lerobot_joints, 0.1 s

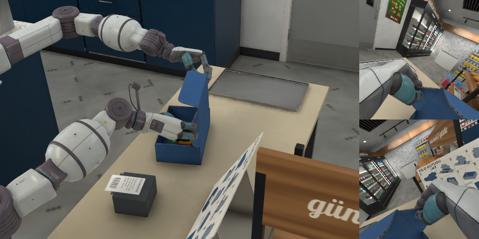R joints 118 25 -76 93 29 -61 130, 961 100 199, 47 71 -53, 83 -55 0, 0, tips 20 49 153, 30 66 154, 6 71 155. L joints 133 69 -97 91 63 -28 102, 944 437 191, 55 -64 -54, -76 -65 0, 0, tips 21 -48 153, 31 -65 155, 5 -69 156. Torso joints 275. Base. Camera 1236 -1097 1084, -21 80 -57, 97 22 -4
{"right_j1.pos": 117.6, "right_j2.pos": 25.3, "right_j3.pos": -76.0, "right_j4.pos": 92.8, "right_j5.pos": 28.7, "right_j6.pos": -60.9, "right_j7.pos": 130.3, "right_grip.pos": 0, "right_thumb_x.pos": 20.2, "right_thumb_y.pos": 48.6, "right_thumb_z.pos": 152.8, "right_index_x.pos": 29.6, "right_index_y.pos": 65.7, "right_index_z.pos": 154.0, "right_middle_x.pos": 5.7, "right_middle_y.pos": 70.7, "right_middle_z.pos": 155.2, "left_j1.pos": 133.0, "left_j2.pos": 69.0, "left_j3.pos": -97.4, "left_j4.pos": 91.4, "left_j5.pos": 62.6, "left_j6.pos": -28.0, "left_j7.pos": 102.2, "left_grip.pos": 0, "left_thumb_x.pos": 20.7, "left_thumb_y.pos": -47.9, "left_thumb_z.pos": 153.2, "left_index_x.pos": 30.6, "left_index_y.pos": -64.6, "left_index_z.pos": 155.1, "left_middle_x.pos": 5.5, "left_middle_y.pos": -69.5, "left_middle_z.pos": 155.9, "t1.pos": 274.8, "forward.pos": 0.0, "left.pos": 0.0, "turn_left.pos": 0.0}

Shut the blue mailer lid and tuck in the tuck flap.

{"right_j1.pos": 117.5, "right_j2.pos": 21.3, "right_j3.pos": -76.6, "right_j4.pos": 95.4, "right_j5.pos": 22.7, "right_j6.pos": -74.8, "right_j7.pos": 138.8, "right_grip.pos": 0, "right_thumb_x.pos": 22.5, "right_thumb_y.pos": 61.0, "right_thumb_z.pos": 148.7, "right_index_x.pos": 29.0, "right_index_y.pos": 58.0, "right_index_z.pos": 151.3, "right_middle_x.pos": 6.1, "right_middle_y.pos": 62.4, "right_middle_z.pos": 151.1, "left_j1.pos": 132.0, "left_j2.pos": 69.6, "left_j3.pos": -96.0, "left_j4.pos": 99.6, "left_j5.pos": 43.0, "left_j6.pos": -39.6, "left_j7.pos": 125.7, "left_grip.pos": 0, "left_thumb_x.pos": 23.3, "left_thumb_y.pos": -62.7, "left_thumb_z.pos": 148.4, "left_index_x.pos": 29.2, "left_index_y.pos": -54.7, "left_index_z.pos": 151.0, "left_middle_x.pos": 6.1, "left_middle_y.pos": -61.0, "left_middle_z.pos": 151.8, "t1.pos": 275.8, "forward.pos": -0.1, "left.pos": 0.0, "turn_left.pos": 0.0}
